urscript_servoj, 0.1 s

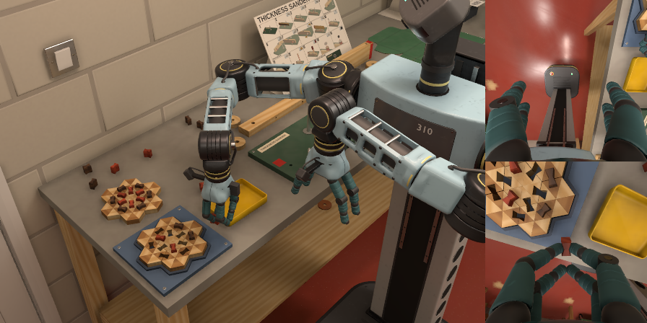R joints 72 69 -74 114 -96 92 24, 431 -293 90, -1 0 -100, -94 -34 1, 5, tips 19 -10 131, 19 11 131, -19 8 130, -19 -7 130. L joints 105 9 -80 100 -73 99 4, 346 -51 244, 0 0 -100, 0 -100 0, 112, tips 19 66 131, 19 -66 131, -19 -66 131, -19 66 131. Torso joints 685. Base. Camera 1040 441 1001, -54 -58 -61, -71 70 -3
servoj([1.2590, 1.1996, -1.2850, 1.9823, -1.6699, 1.6135, 0.4214]) # right
rq_move(243) # right
set_thumb([0.019, -0.010, 0.131]) # right
set_index([0.019, 0.011, 0.131]) # right
set_middle([-0.019, 0.008, 0.130]) # right
set_ring([-0.019, -0.007, 0.130]) # right
servoj([1.8313, 0.1526, -1.3966, 1.7411, -1.2783, 1.7324, 0.0641]) # left
rq_move(0) # left
set_thumb([0.019, 0.066, 0.131]) # left
set_index([0.019, -0.066, 0.131]) # left
set_middle([-0.019, -0.066, 0.131]) # left
set_ring([-0.019, 0.066, 0.131]) # left
set_torso([0.685])
set_base([0.000, 0.000, 0.0000])

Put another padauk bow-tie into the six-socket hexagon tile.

servoj([1.2754, 1.0969, -1.2862, 1.7425, -1.7044, 1.6117, 0.1632]) # right
rq_move(255) # right
set_thumb([0.019, -0.007, 0.129]) # right
set_index([0.019, 0.007, 0.129]) # right
set_middle([-0.019, 0.007, 0.129]) # right
set_ring([-0.019, -0.006, 0.129]) # right
servoj([1.8312, 0.1532, -1.3960, 1.7420, -1.2773, 1.7324, 0.0646]) # left
